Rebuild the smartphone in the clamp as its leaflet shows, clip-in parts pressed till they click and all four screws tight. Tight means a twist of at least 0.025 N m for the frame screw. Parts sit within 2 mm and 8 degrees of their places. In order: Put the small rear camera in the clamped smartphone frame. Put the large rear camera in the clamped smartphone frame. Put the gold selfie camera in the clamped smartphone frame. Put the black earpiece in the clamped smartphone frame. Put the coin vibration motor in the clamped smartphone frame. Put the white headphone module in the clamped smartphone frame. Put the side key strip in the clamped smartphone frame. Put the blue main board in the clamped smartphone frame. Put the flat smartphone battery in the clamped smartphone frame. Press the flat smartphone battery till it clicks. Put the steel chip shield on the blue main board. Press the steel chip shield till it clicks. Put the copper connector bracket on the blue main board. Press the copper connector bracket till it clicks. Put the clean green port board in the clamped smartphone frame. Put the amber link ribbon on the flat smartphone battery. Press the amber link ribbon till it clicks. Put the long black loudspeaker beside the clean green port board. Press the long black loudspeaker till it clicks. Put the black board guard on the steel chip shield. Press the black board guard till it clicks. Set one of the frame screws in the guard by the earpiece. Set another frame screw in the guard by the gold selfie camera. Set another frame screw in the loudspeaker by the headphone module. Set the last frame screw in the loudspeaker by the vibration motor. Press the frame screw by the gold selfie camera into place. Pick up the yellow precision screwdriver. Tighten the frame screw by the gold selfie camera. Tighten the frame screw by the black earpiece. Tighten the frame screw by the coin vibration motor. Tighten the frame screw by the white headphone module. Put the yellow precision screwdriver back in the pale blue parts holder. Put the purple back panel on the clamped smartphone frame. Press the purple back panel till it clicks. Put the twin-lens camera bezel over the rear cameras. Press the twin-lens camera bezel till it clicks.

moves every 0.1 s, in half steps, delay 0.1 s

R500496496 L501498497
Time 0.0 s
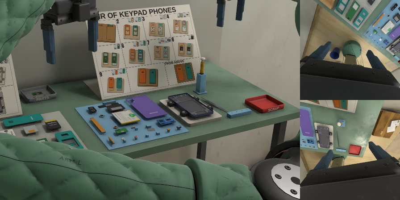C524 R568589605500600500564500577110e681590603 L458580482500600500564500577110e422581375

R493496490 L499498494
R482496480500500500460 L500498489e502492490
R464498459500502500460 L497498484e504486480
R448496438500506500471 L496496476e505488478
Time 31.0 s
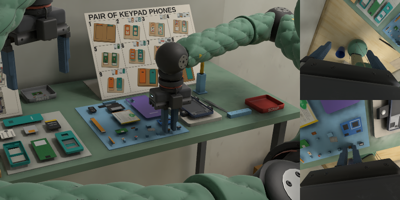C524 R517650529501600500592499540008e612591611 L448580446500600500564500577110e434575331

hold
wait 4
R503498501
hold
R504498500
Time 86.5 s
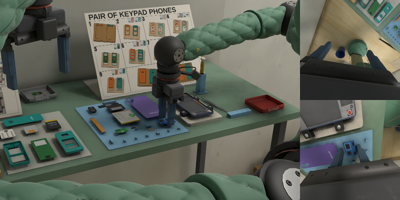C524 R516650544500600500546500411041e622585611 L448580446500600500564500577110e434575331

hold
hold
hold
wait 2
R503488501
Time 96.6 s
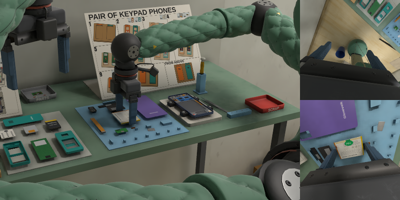C524 R485650549499600500545500411087e597584607 L448580446500600500564500577110e434575331

hold
hold
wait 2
R502486499
R504474500
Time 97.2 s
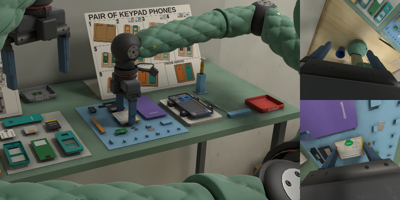C524 R485650549500600500545500411078e597584607 L448580446500600500564500577110e434575331

R515458504e508482499
R531448510
R561454519
R587472527
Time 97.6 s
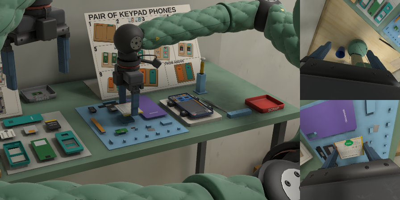C524 R492641551499600500545500411078e605580608 L448580446500600500564500577110e434575331

R598486533
R600494532e594512515
R600498532e599510510
R597498531499500498500
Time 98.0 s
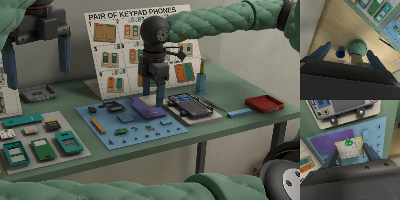C524 R510639557499600500545500411078e628581611 L448580446500600500564500577110e434575331

R595502530
R590506530
R574510524
R556514517
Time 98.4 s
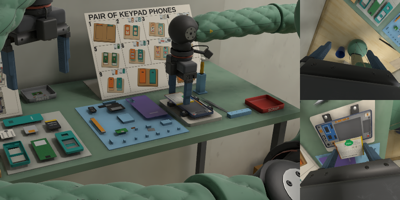C524 R532641564499600499545500411078e649587611 L449580446500600500564500577110e434575331

R533516509
R517516503
R505512502
R502508499e492500501
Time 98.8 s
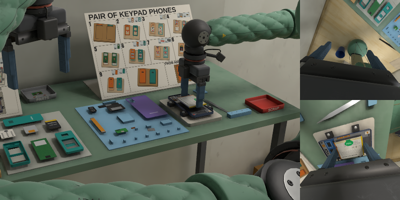C524 R536645565500600499545500411078e654590610 L448580446500600500564500577110e434575331

Re492496501
R502498499
hold
hold
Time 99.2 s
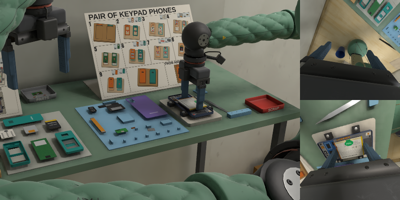C524 R536645565500600499545500411078e654589610 L448580446500600500564500577110e434575331

hold
hold
R501496497
hold
R499498498
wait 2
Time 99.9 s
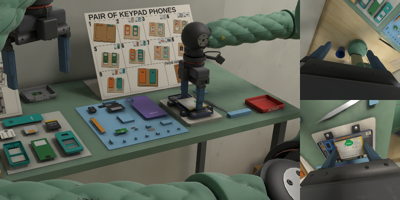C524 R536645565500600499545500411078e654589610 L448580446500600500564500577110e434575331

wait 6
R504500498
R504504498
R502506499
R502504499500500500504
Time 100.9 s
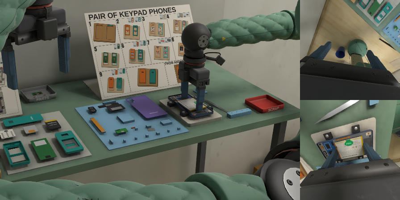C524 R536647565500600499545500411078e654589610 L448580446500600500564500577110e434575331

R502502499
hold
hold
hold
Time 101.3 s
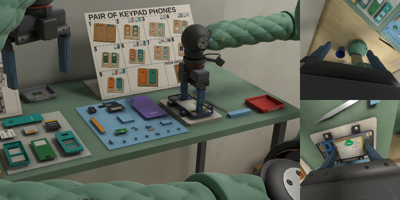C524 R536647565500600499545500411082e654590610 L448580446500600500564500577110e434575331

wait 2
R502492499
R501488497500498500460
R501490497500498500460
R502496499500500500460
R502498499500500500460
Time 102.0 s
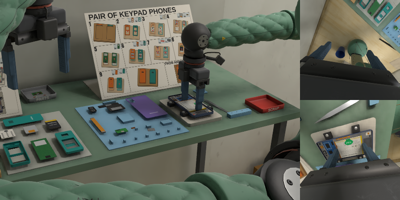C524 R536646565500600499546499411050e654589610 L448580446500600500564500577110e434575331

R502498499500500500460
R502496499500500500475
hold
hold
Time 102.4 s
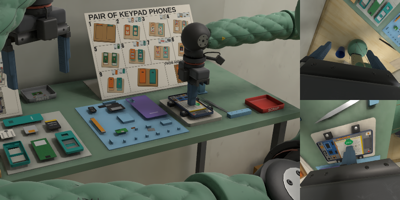C524 R536646565500600499546499411000e654589610 L448580446500600500564500577110e434575331

R502500499
R500506500
R502512499
R502512499
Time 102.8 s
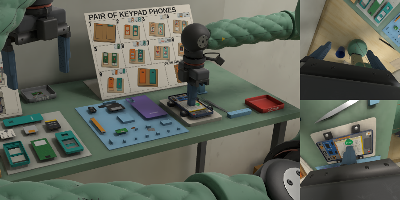C524 R536646565500600500546500411000e654590611 L449580446500600500564500577110e434575331

R502516499
hold
R502514499498500501500
hold
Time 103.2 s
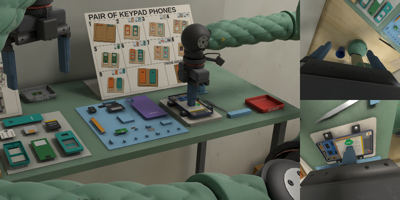C524 R536647565500600499546500411000e654590611 L448580446500600500564500577110e434575331

hold
R502504499
R501494497500498500530
R490474487500490500500
R477458473500480500500e457474502
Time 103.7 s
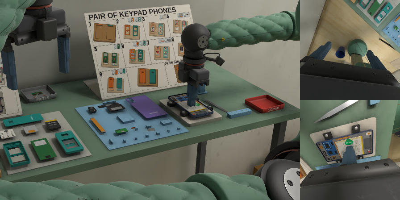C524 R536646565500600499547499412013e652589611 L448580446500600500564500577110e434575331

R465464461501462502500e440476503
R457478453501446502500e429480503
R454490451500440500500
R454496451500440500500
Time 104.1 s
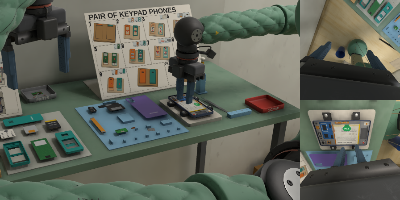C524 R527640556500600499572500431030e639584611 L448580446500600500564500577110e434575331

R454498451500438500500
R456498452500440500500
R456498452500440500500e421498496
R456500452500440500500e422498493
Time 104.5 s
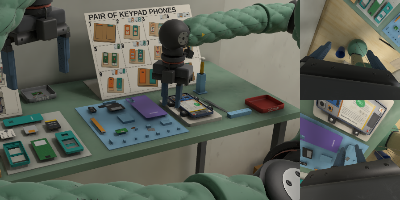C524 R515640544501600500597499477030e622583611 L448580446500600500564500577110e434575331

R454506451498440501500e422504491
R457512453498444501500
R467520466501460502500
R479530477501476502500
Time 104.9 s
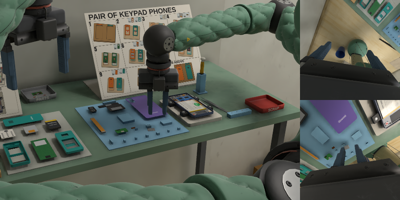C524 R506642535501600500599499514030e607584609 L448580446500600500564500577110e434575331

R492528488498490501500
R501520497
R503514501500500500500
R502508499
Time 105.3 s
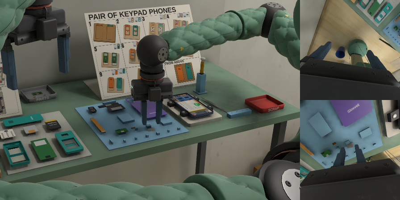C524 R504648533501600499598500521030e604587609 L448580446500600500564500577110e434575331

R502504499
hold
hold
hold
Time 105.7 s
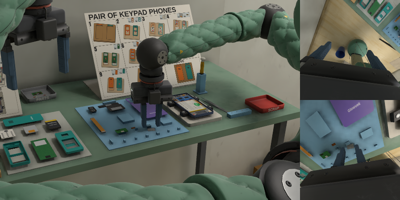C524 R504649533501600499598499521030e604588609 L448580446500600500564500577110e434575331

hold
hold
R504496500
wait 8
R503504501
R503512501
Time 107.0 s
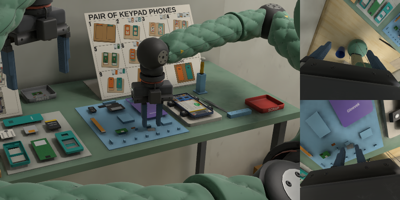C524 R504649533501600499598499521030e604588609 L448580446500600500564500577110e434575331

R502512499
R502510499
R503506501
R503504501
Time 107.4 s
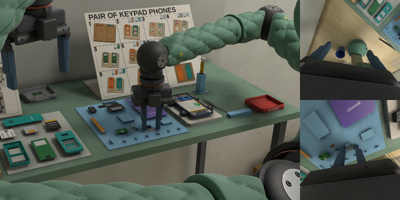C524 R504652533501600499598499521030e604589609 L448580446500600500564500577110e434575331

hold
hold
R502498499500500500489
hold
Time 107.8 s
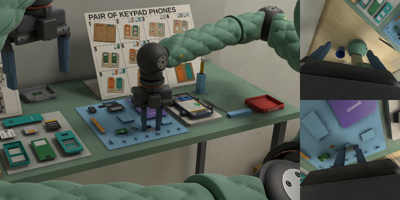C524 R504652533501600499598499521026e604590609 L448580446500600500564500577110e434575331

hold
hold
hold
hold
R504488500
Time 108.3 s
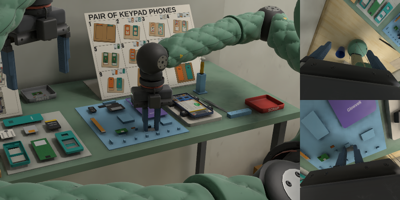C524 R504652533501600500598499521021e604590609 L448580446500600500564500577110e434575331

R504474500e499486498
R508452507
R514438522501498502500
R531448550500492500500
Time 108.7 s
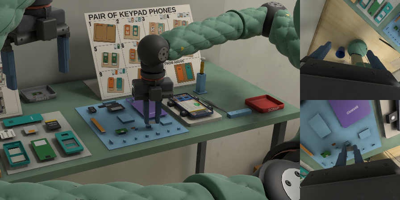C524 R505644535500600500598500522021e608585609 L448580446500600500564500577110e434575331

R548466577500488500500
R555484589500486500500e594514515
R558494590500486500500e592514509
R556496591500486500500e590518506
